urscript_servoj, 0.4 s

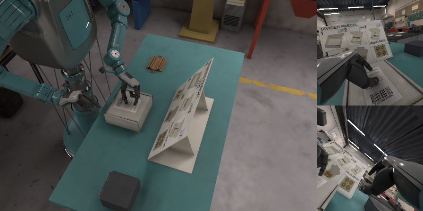R joints -46 15 11 124 33 15 -10, 321 -335 175, 82 -2 -57, 56 -9 82, 25, tips 15 19 125, 15 74 125, 6 44 74. L joints 43 -2 -89 74 -13 -46 113, 417 -198 81, 12 -59 -80, -98 7 -20, 15, tips 17 -27 124, 15 -69 125, 6 -44 75. Torso joints 479. Base. Camera 766 -927 1057, -18 60 -78, 96 27 -1
servoj([-0.8054, 0.2671, 0.1962, 2.1654, 0.5713, 0.2599, -0.1715]) # right
rq_move(190) # right
set_thumb([0.015, 0.019, 0.125]) # right
set_index([0.015, 0.074, 0.125]) # right
set_middle([0.006, 0.044, 0.074]) # right
servoj([0.7491, -0.0401, -1.5528, 1.2937, -0.2335, -0.7963, 1.9668]) # left
rq_move(216) # left
set_thumb([0.017, -0.027, 0.124]) # left
set_index([0.015, -0.069, 0.125]) # left
set_middle([0.006, -0.044, 0.075]) # left
set_torso([0.479])
set_base([0.000, 0.000, 0.0000])

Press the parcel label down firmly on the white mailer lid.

servoj([-0.8050, 0.2669, 0.1965, 2.1660, 0.5715, 0.2588, -0.1716]) # right
servoj([0.7151, 0.0449, -1.5552, 1.4238, -0.2646, -0.8460, 1.9625]) # left
rq_move(199) # left
set_thumb([0.012, -0.021, 0.125]) # left
set_middle([0.006, -0.044, 0.074]) # left
set_base([0.000, 0.000, 0.0001])
